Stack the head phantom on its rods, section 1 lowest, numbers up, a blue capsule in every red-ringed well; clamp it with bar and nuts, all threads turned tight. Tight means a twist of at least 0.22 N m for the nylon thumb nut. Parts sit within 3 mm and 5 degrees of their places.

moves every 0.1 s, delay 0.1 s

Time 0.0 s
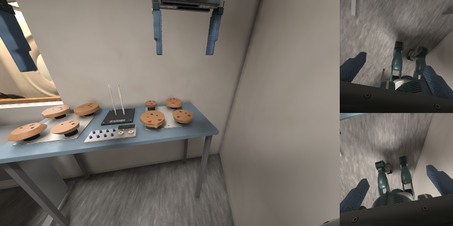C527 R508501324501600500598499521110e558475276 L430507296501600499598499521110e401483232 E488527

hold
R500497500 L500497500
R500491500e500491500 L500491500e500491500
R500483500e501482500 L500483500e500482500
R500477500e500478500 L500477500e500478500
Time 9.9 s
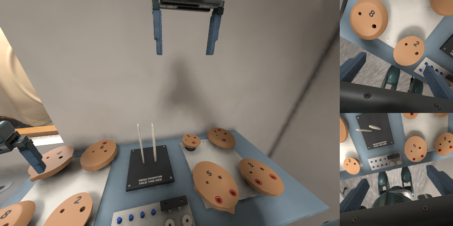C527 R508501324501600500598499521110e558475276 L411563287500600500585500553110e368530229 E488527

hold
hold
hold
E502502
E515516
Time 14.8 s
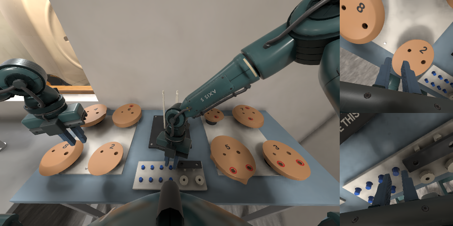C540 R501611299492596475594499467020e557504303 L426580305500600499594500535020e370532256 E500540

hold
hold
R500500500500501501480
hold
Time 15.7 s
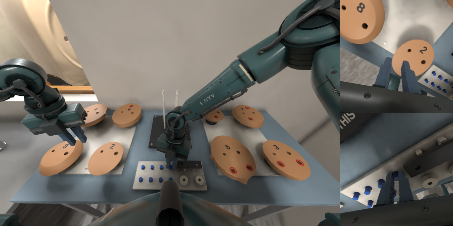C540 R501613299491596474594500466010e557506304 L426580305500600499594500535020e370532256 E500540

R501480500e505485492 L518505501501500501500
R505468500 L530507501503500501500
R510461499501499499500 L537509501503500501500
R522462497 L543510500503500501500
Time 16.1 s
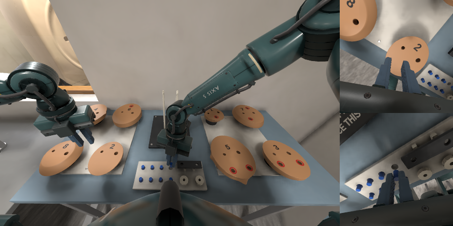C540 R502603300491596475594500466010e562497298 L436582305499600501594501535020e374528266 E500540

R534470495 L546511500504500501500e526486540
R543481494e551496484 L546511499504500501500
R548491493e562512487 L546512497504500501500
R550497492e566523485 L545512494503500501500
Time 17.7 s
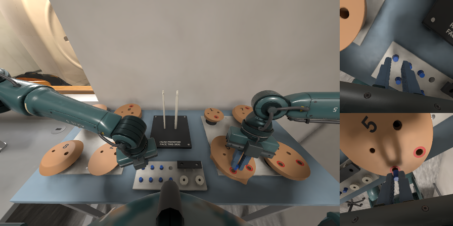C540 R554595293492597475594499466010e623522272 L475606300494599512594501535020e406529301 E500540

R497505499e500506503 L499514501
R498506499e501509503 L499517500
R500507499e502508501 L499515500
R500508500 L500509500
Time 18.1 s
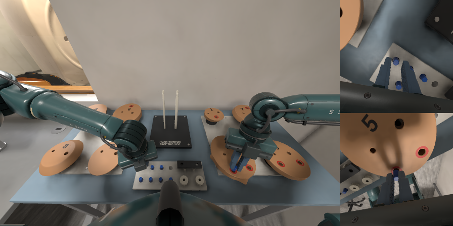C540 R553597292492596475594499466010e623525273 L474612300494599512594501535020e407533302 E500540

R500508500 L500504500499500500500
R500506500 L500500500
R500502500
hold
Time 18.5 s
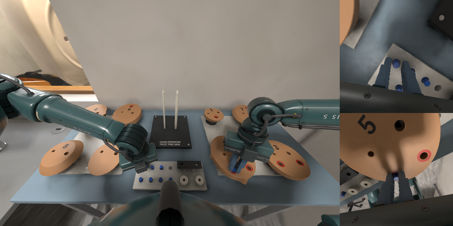C540 R553600292491596475594500466010e623526274 L474614300495599512594501535020e407533302 E500540

R500500500500500500510 L500500500500500500480
hold
hold
hold
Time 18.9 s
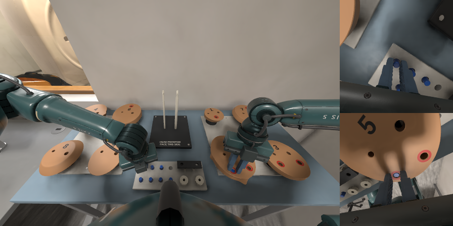C540 R553599292491596475594500466020e623526274 L474614300495599512594501535011e407533302 E500540

hold
hold
R500490500 L500491500
R497481500 L500480501
R487481499 L498468504
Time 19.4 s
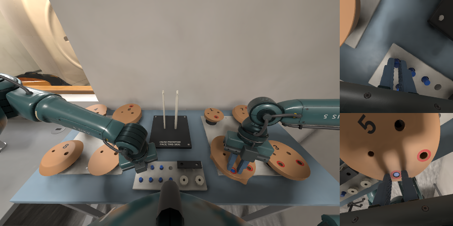C540 R553598292492596475594499466020e623525273 L474612300495599512594501535010e406532301 E500540

R476487499 L497460510
R462493499 L492462521
R453498498e463484538 L488471532501500500500
R447500497e456484540 L485482542
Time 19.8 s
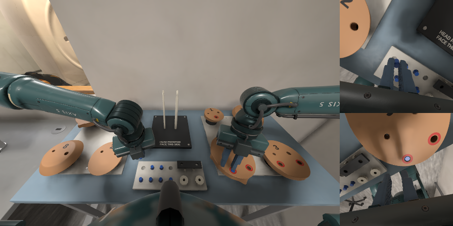C540 R543592292492597475594499466020e617521281 L472597305495599512594501535010e402524297 E500540

R446501497e452488537 L483492547
R447501498e450492533 L482498549
R448501498e451495528 L483499548
R452507498e453500524 L483499548
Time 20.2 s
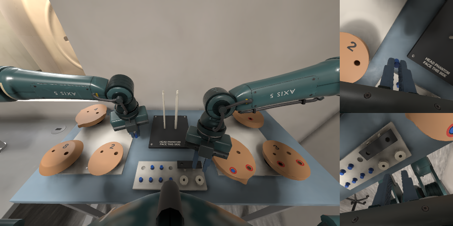C540 R517592290492597475594499466020e590514300 L464592327495599512594501535010e397524294 E500540

R460514498e459506519 L482499548
R473521499e470511514 L482499549
R484525500500500501500e480512510 L483498548
R493524501e488512507 L484498548
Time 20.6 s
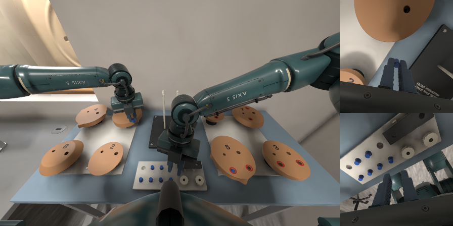C540 R503598289492596475594499466020e577517306 L457591346495599512594500535010e399526296 E500540

R498521500e493509504 L483499549
R500512500e497506502 L483499549
R500503500 L484499547
R500500500500500500500 L486500542
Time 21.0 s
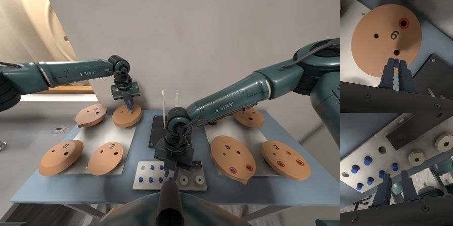C540 R501606288492596475594499466020e574521308 L448591369495599512594500535010e409529302 E500540

L488504535
L493510522
L497514511
L500510504
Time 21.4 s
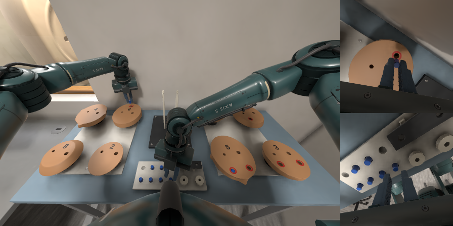C540 R501606288492596475594499466020e573521308 L444594382495599512594500535010e417534306 E500540

hold
hold
hold
R500507501 L500503499
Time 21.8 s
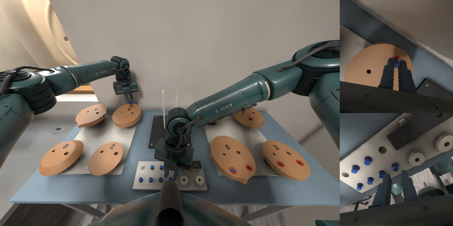C540 R501606288492596475594499466020e574521308 L444596383495599512594500535010e417534307 E500540

R500514500 L500505498
R500516500 L500507498
R500515500 L500508499
R500509500 L500509500
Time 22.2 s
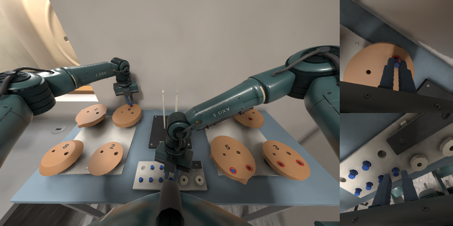C540 R501611289492596475594499466020e573524309 L444598382495599512594500535010e417535306 E500540

L500509500
L500506500
hold
R500500500
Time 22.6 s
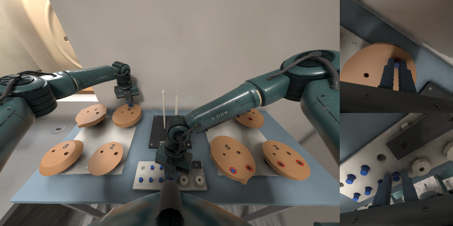C540 R501613289492596475594499466020e572525309 L444601382495599512594500535010e417537306 E500540

R500500500500500500480 L500500500499500500510
hold
L500500500500500500500
hold
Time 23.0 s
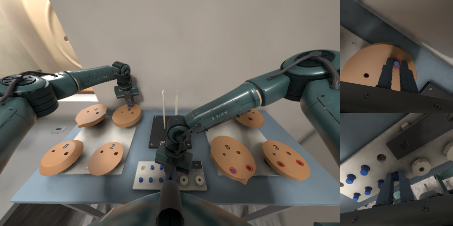C540 R501613289492596475594499466010e572525309 L444601382495599511594500535020e417537307 E500540

hold
hold
R500491500 L500490500
R501479500 L500479497500499500540
R505466500 L499472487500496498540
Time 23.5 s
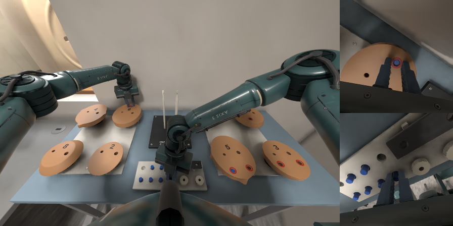C540 R501612289492596475594499466010e572524309 L444600382495599512594500535020e417536306 E500540

R511459501e519477488 L497471475498493496540
R524463502e530478483 L494475463496489494538
R537471503 L493480453496486493500e459485474
R545483503 L493483449495485492500
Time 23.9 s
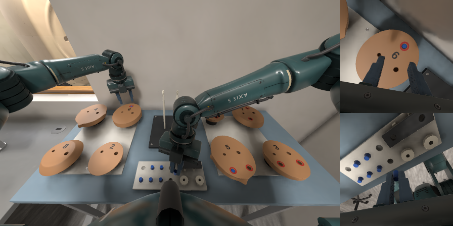C540 R507596289492596475594499466010e582515304 L442587372499600509589497545050e406529301 E500540

R550493503 L494483449495485492500
R553498504 L493483449494484492500
R552499504e545508466 L493482450494485492500
R553499504e543509462 L493482449495485492500
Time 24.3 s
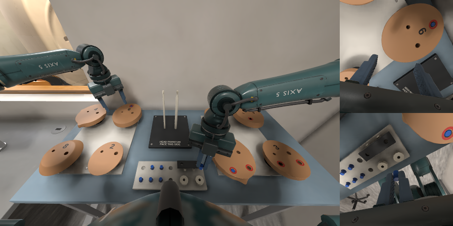C540 R528591291491596475594500466010e604516292 L439579350509600504576491564070e389526287 E500540

R553499504e539513460 L494482449495485492500
R553499504e536517458 L494483452494485492500
R552499504e530517458 L494485456495486493500
R547501504 L495488465496489494500
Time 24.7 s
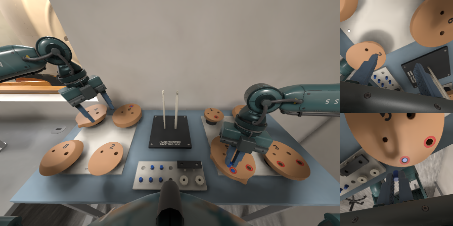C540 R553590293491596475594500466010e625524269 L436570326521598500556488582070e375527267 E500540

R539505503 L497492476497493496500
R526511503 L499496489498497498500
R513515502 L500499497
R505510501
